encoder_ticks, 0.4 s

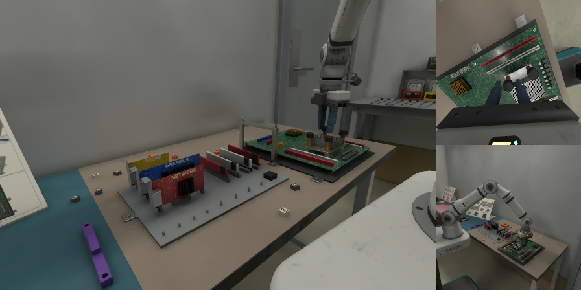R joints 43 46 91 0 43 63, 496 -403 80, 0 0 -100, -96 28 0, 30. Torso joints 514. Base. Camera 83 274 268, 81 -50 -32, -54 -84 -3
2535,2572,3085,2051,2536,2764,30,514,0,0,2048

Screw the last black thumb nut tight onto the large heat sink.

2534,2572,3082,2050,2539,2134,30,514,0,0,2048
